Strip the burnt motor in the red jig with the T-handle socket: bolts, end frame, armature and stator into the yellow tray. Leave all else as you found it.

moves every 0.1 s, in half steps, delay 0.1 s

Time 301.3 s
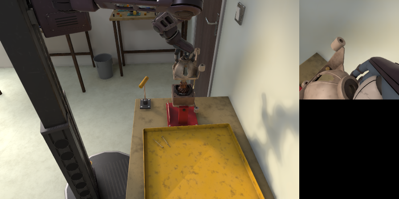C539 R531613452499600500600501499032t513509604i514570605m506538552r492536547l482535542e519534395

hold
hold
Rt502525496i502476496
hold
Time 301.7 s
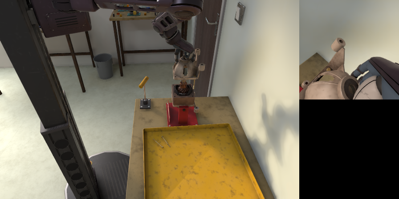C539 R531613452499600500600501499032t513509604i513570605m506538552r492536547l482535542e519534395

Rt502524496i502477496
hold
R494494499500498498500
R487494496500492498500
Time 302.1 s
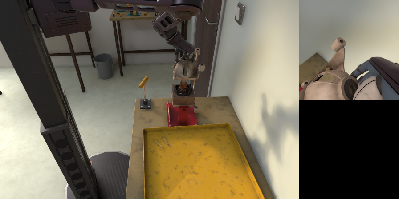C539 R531613452499600500600501499032t513509604i513570605m506538552r492536547l482535542e519534395

R476494492500484498500
R463496486500474498500
R448498479500466498500
R436502470500460500500e492496455
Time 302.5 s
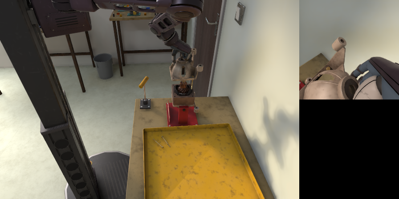C539 R525614450500600500599500514032t513509604i513570605m506538552r492536547l482535542e518534389

R429508464500458500500e489502449
R426514462502460498500e484520440
R429522468501466496500e475550437
R435534475503474493500e468572443
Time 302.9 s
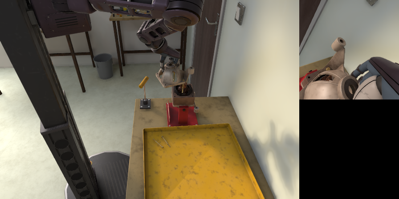C539 R511617442501600501591499542032t513509604i513570605m506538552r492536547l482535542e514540378

R443544486506482489500t500523496i501478496e465584459
R449554497511490482500e459596475
R455564510513498480500e452608490
R461572521513506480500e437618497
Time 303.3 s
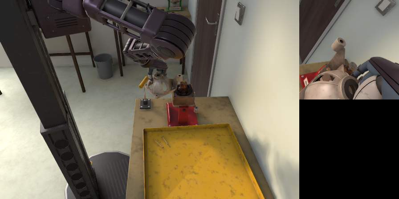C539 R500628439510599506585488552032t512509604i512570605m506538552r492536547l482535542e506560372

R466578524509514484500i502479497e418620496
R472580523505520491500e411610499
R477578520500526502500t502522497i502480497e421588512
R485570519496530513500e443564524
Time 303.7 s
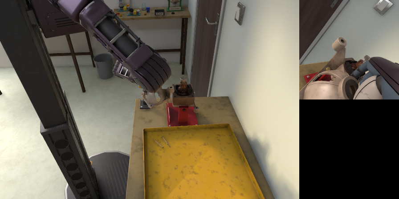C539 R494646444519598509589479541032t512509604i513569605m506538552r492536547l482535542e489583374

R491560516494530521500e460546529
R494548513494526525500e470534524
R496532511496520523500t502523497i502479497e478522516
R497520507497516517500t502524496e490512512
